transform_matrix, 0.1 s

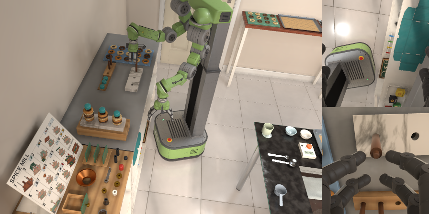R 433 -104 127, 0 0 -100, 34 94 0, 25, tips 18 -19 147, 18 21 147, -18 13 147, -18 -15 147. L 350 457 70, 0 0 -100, 97 -23 0, 126, tips 18 74 147, 18 -74 147, -18 -74 147, -18 74 147. Base. Camera 702 1594 1311, -21 -69 -70, -97 23 7
right matrix: -0.940 0.342 0.000 0.433 0.342 0.940 0.002 -0.104 0.001 0.002 -1.000 0.127; gripper: 0.025; thumb: 0.018 -0.019 0.147; index: 0.018 0.021 0.147; middle: -0.018 0.013 0.147; ring: -0.018 -0.015 0.147
left matrix: 0.228 0.974 -0.002 0.350 0.974 -0.228 -0.002 0.457 -0.002 -0.001 -1.000 0.070; gripper: 0.126; thumb: 0.018 0.074 0.147; index: 0.018 -0.074 0.147; middle: -0.018 -0.074 0.147; ring: -0.018 0.074 0.147
base: 0.000 0.000 0.000

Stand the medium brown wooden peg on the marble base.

right matrix: -0.940 0.342 -0.001 0.466 0.342 0.940 0.001 -0.124 0.002 0.001 -1.000 0.145; gripper: 0.040; thumb: 0.018 -0.026 0.147; index: 0.018 0.030 0.146; middle: -0.018 0.026 0.147; ring: -0.018 -0.026 0.146
left matrix: 0.228 0.974 -0.002 0.350 0.974 -0.228 0.000 0.457 -0.001 -0.002 -1.000 0.070
